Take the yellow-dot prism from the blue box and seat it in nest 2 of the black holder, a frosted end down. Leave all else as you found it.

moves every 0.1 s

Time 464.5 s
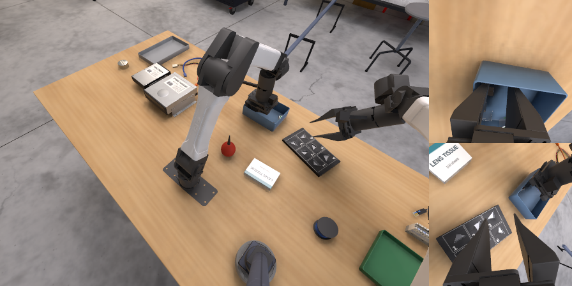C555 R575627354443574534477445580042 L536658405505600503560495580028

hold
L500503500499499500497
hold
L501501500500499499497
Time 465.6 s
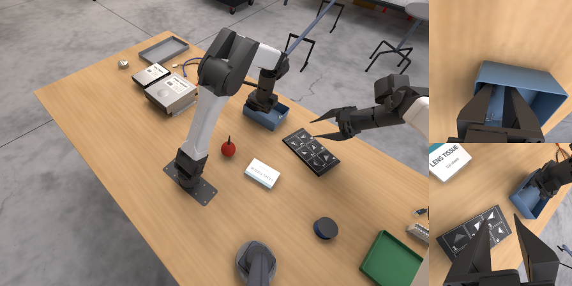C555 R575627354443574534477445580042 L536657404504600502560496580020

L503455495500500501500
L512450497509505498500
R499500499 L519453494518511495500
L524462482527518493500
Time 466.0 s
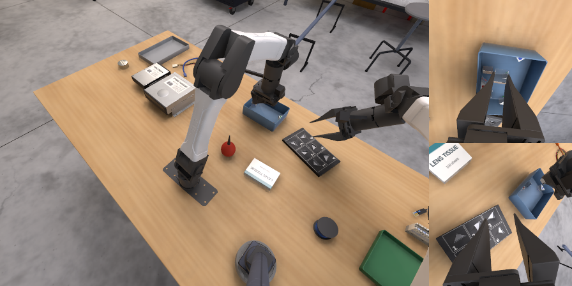C555 R575627354443574534477445580042 L539644403507599508563490577020

L526472472532523491500
L528480464535525490500
L529484461536525488500
R499501498498501502500 L529484460535524485500
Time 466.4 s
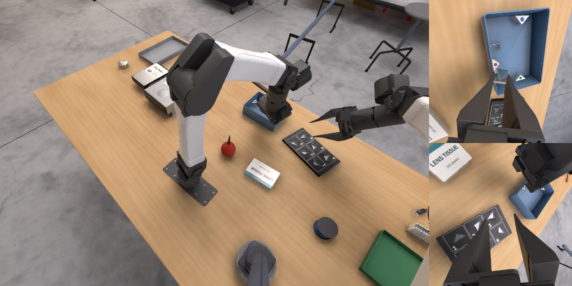C555 R575627354443574535477445580042 L545640386520593532580466550020

R499502497497501501500 L527484460534522483500
R493507496494501500500 L528482459532520480500
R486510498491501499500 L529482457531519478500
R479516501490501498500 L528482455528518477500
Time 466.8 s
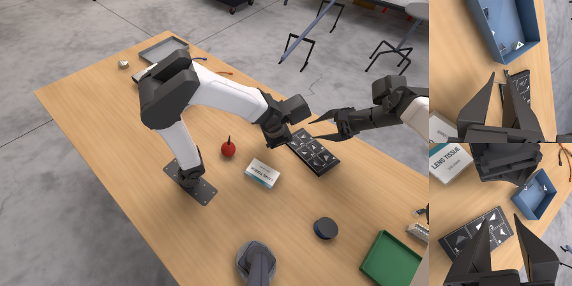C555 R573628354443575532477448582042 L551639370541578547582446519020

R474519504490501498500 L525483455525517477500
R476520506494502498500 L519488461519515482500
R479518508497502498500 L512494469513512489500
R485514506 L508495482
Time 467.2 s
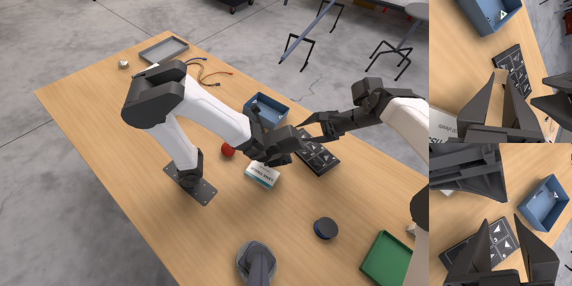C555 R565632354443578526475453585042 L555639356558565549576435495020

R489512505500501499500 L505495492
R494509504
hold
hold
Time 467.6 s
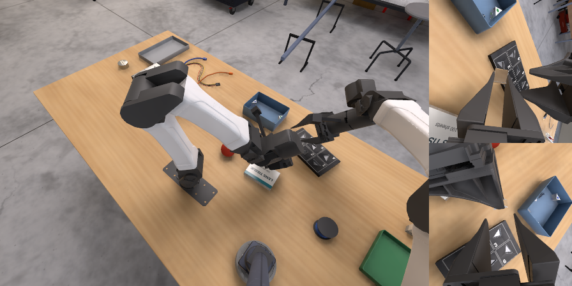C555 R563634355443578526475453585042 L556639355561562550574433493020

L500498501502500499500
L500498501
hold
hold
R499505504501501499500
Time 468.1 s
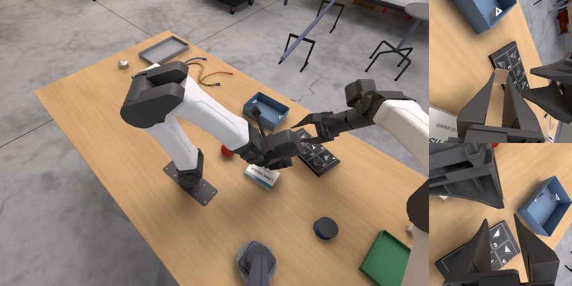C555 R563634355443578527475453585042 L556639355561562550574433492020

R497507506502501500500
R494509508503501500500
R492511509504501500500
R490512509
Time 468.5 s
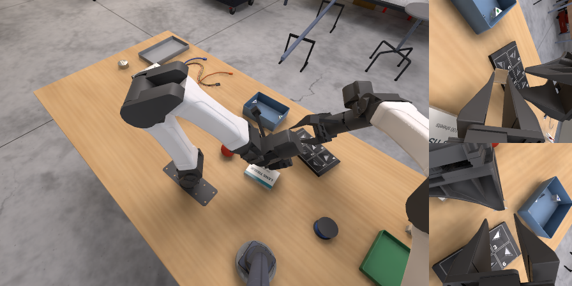C555 R561636355443577527475452584042 L556639355561562550574433492020

R489512508
R489511508502501500500
R490511507501501500497
R493510507
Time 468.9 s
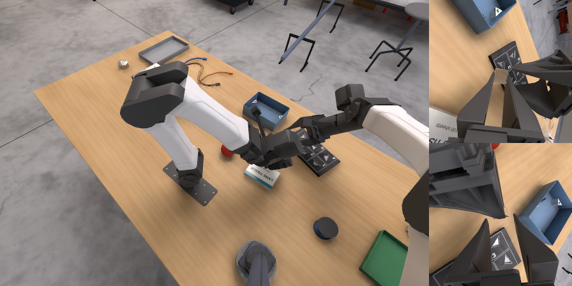C555 R557639356442577528475450583039 L556639355561562550574433492020

R495509505500501499497
R497507504
R498505503500501499497
hold
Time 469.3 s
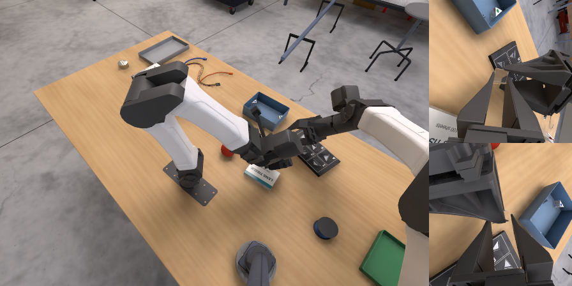C555 R556640357442577528475450583033 L556639355561562550574433492020

R500504502500501500497
hold
R500503502500501500497
hold
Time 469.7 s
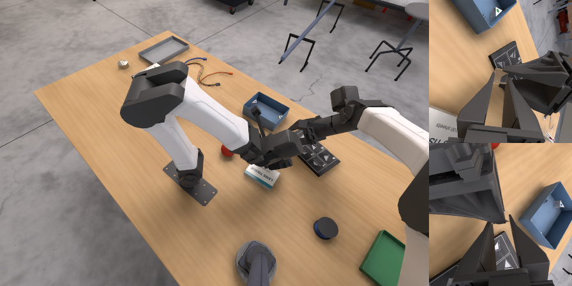C555 R556641357442577528475450583027 L556639355561562550574433492020

R500502502500501499497
hold
R500502502500501499497
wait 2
L501497501501500499509
hold
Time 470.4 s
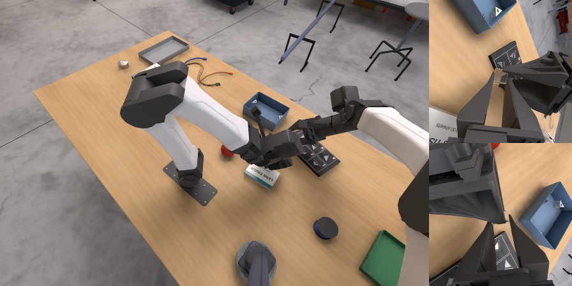C555 R556641357442577528475450583027 L556639355561562550574433492022

hold
hold
R501503501 L493498500501498501506
R502504500500500499500 L479500499500495505500
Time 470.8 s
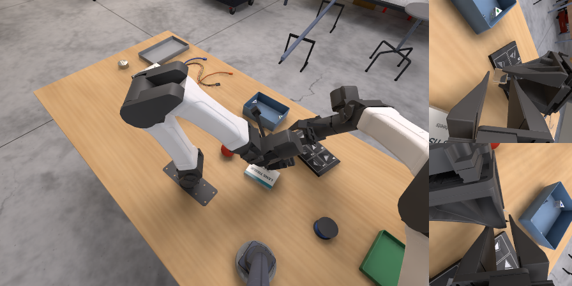C555 R556641357443577528475450583027 L556638355561562550574433492035

R506508498500497496500 L466496494497491506500
R515514495500493490500 L455489488492486504500
R524517493503484481500 L453482485483480499500
R533517489506475469500 L458481486473472494500
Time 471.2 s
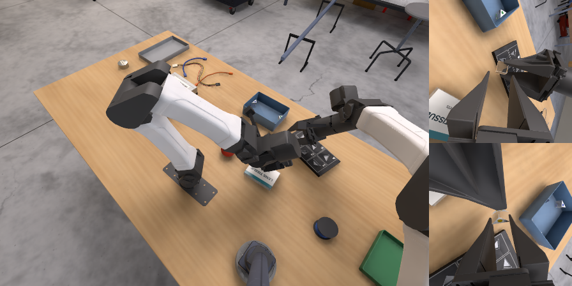C555 R557642357444578528472450582027 L551635351560563549574432498035

R539513488511468460500 L468483491471470492500
R543508489514464455500 L481486497476475493500
R546504493517463452500 L489492499483484495516
R545500500520463451500 L494497500
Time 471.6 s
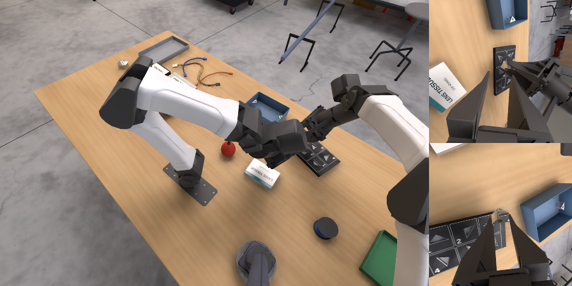C555 R567643357467590529434456561027 L545626349555569547562428532037

R544496505522464451500 L496501499495496500539
R541490509523465451500
R536493511523468455500
R529503510520473462500
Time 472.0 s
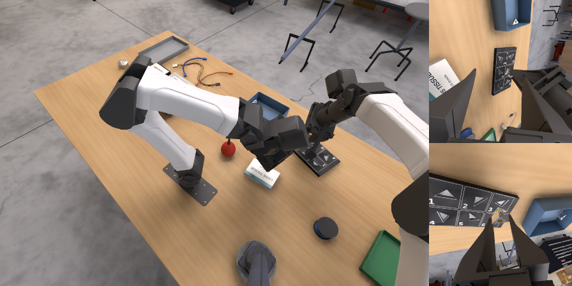C555 R575642356494592539406482529027 L544626349554570547560429537075

R521512506515480472500
R512518505509488483500 L499501499
R506518505506494492500
R504514504503498496500
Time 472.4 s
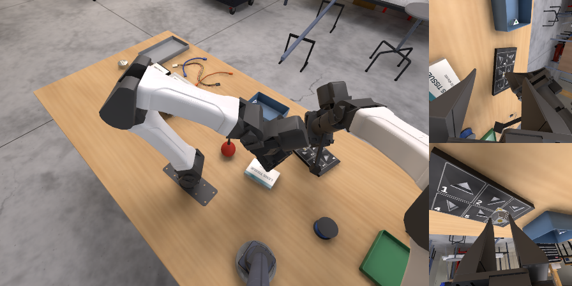C555 R580648354506589545401501512027 L544626349554570546560429537075

R503508503
hold
hold
hold
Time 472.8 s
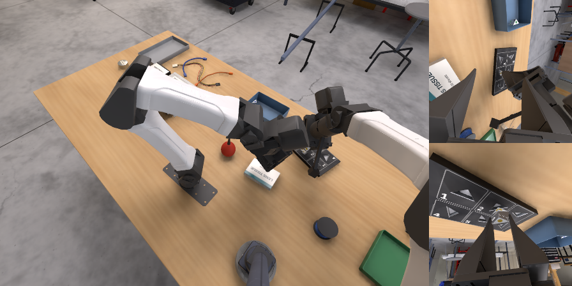C555 R580651354507589546401502512027 L544626349554570546560429537075

hold
R503497504503500498500
R504497505504500497500
R504498505
R504498506
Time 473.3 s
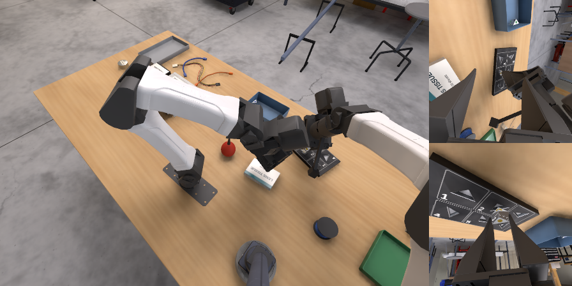C555 R580651354508588546401502512027 L544626349554570546560429537075

R503501505
R503503502
R504503496501499499500
R504503491499499500500
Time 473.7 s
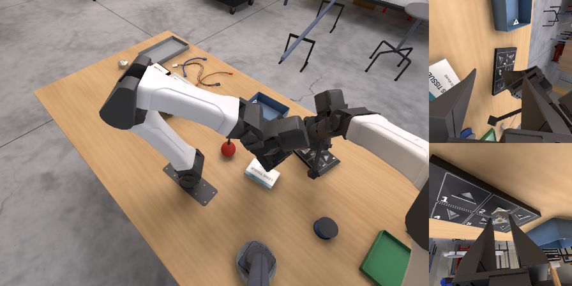C555 R581653354509588547401503512027 L544626349554570546560429537075

R503503485493499500500
R502507480487499501500
R497507480483500501500
R492508483481500502500
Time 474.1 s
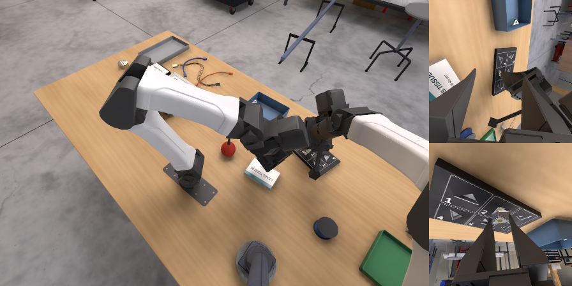C555 R581653353508589544401503512027 L544626349554570546560429537075

R492507488483501502500
R495507491485501503500
R498508494
R500510497492500503500
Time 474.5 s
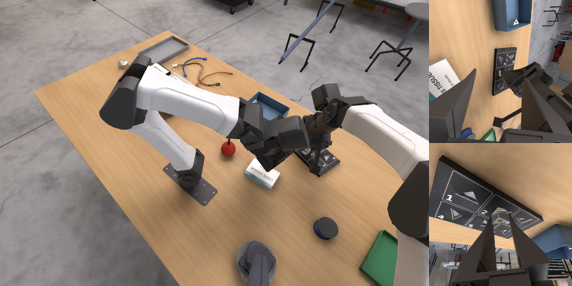C555 R581653353508594534401505512027 L544626349554570546560429537075

R499511500
R498512503497500502500
R498511503
hold
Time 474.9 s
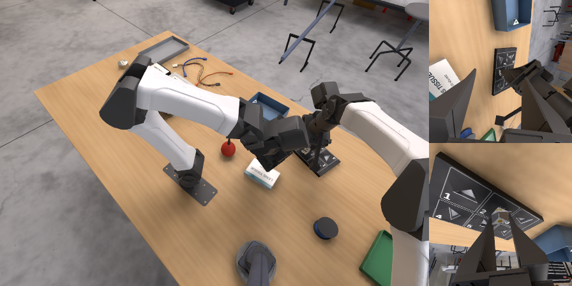C555 R581654354508595531401504512027 L544626349554570546560429537075

R498510501499499502500
hold
hold
R496503506506499503500
R495497509511498505500
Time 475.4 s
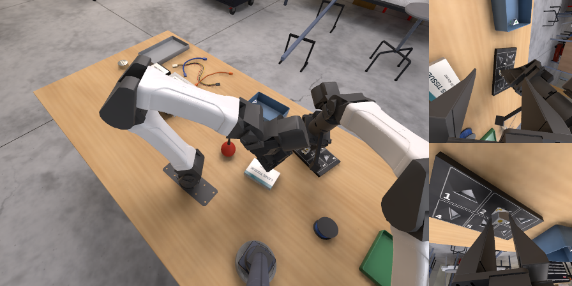C555 R581654354507594533401504512027 L544626349554570546560429537075

R494497504509499504500
R493500498504499504500
R494504495497499503500
R496508494493500503500
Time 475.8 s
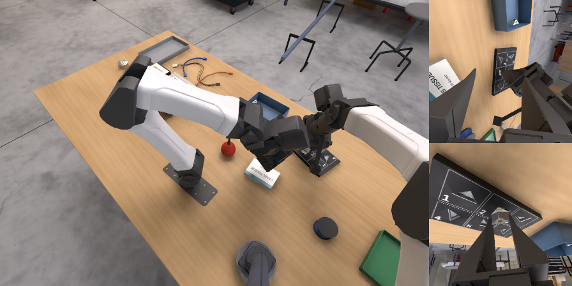C555 R580654354505593537401501511027 L544626349554570546560429537075

R497510498494500503500
R498511501497500502500
R499511501
R500509501
hold
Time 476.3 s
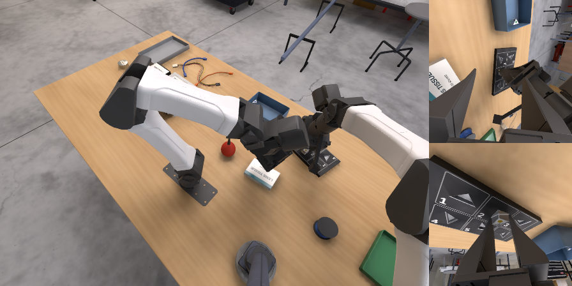C555 R580655354505594534401501511027 L544626349554570546560429537075

R499509501
R499509501499499501500
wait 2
R500507500
R500506499499500501510
hold
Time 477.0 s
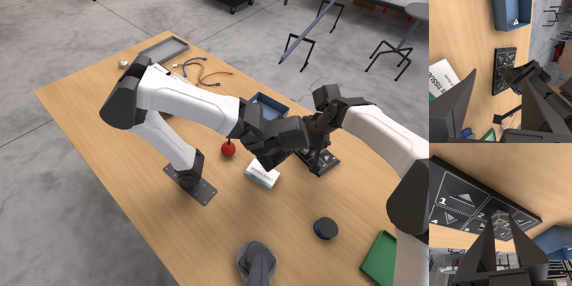C555 R581656354504594534401500511035 L544626349554570546560429537075

hold
hold
R499503499499499501505
R499497496498499501500
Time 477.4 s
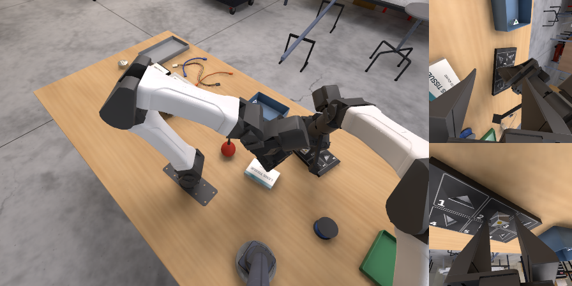C555 R580656354504594534401500511041 L544626349554570546560429537075

R500487494
R499473497501499501500
R498461501506498502518
R497452502514497504500
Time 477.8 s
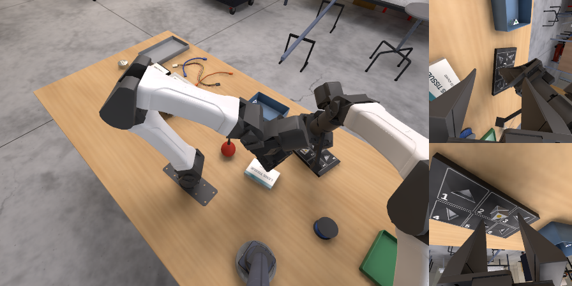C555 R580652354504594535401500511053 L544626349554570546560429537075

R497450499520496506515
R497455490523495507500
R498461485523494507500
R499471484
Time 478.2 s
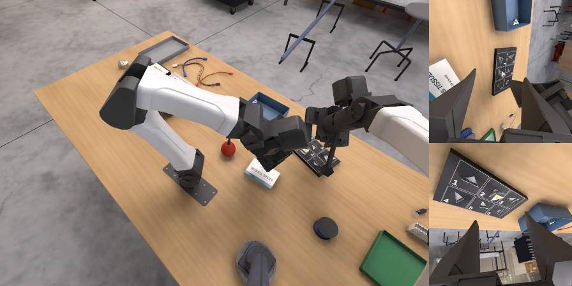C555 R581639350499588547401494509074 L544626349554570546560429537075

R500480486513496504500
R499489493
R499494498
R499496502503499501500
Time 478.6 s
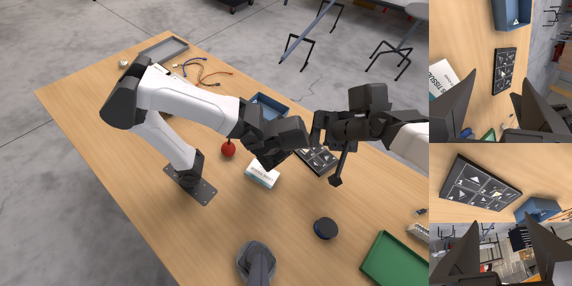C555 R581634344494582556401489506074 L544626349554570546560429537075

hold
hold
hold
hold
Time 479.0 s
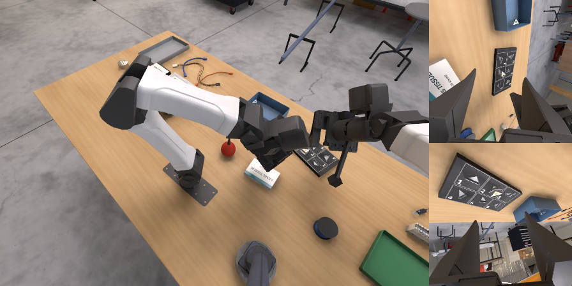C555 R581634344494582557401489506074 L544626349554570546560429537075

hold
hold
hold
hold
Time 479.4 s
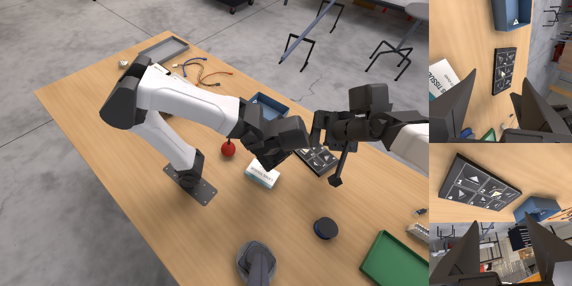C555 R581634344494582557401489506074 L544626349554570546560429537075

hold
hold
hold
hold
hold
hold
hold
hold
hold
hold
hold
hold
hold
hold
hold
hold
hold
hold
hold
hold
hold
hold
hold
hold
hold
hold
hold
hold
hold
hold
hold
hold
hold
hold
hold
hold
hold
hold
hold
hold
hold
hold
hold
hold
hold
hold
hold
hold
hold
hold
hold
R499498502
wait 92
done
